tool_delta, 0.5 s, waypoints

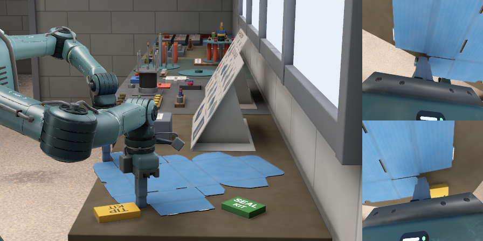R -90 493 1267, 0 100 0, 39 0 -92, 0. L -210 493 1611, -1 100 1, 27 1 -96, 0. Base. Camera 1305, 0 23 97, 100 0 0

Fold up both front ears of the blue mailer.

R500495500501500500501 L500506501499500500501 B500500500
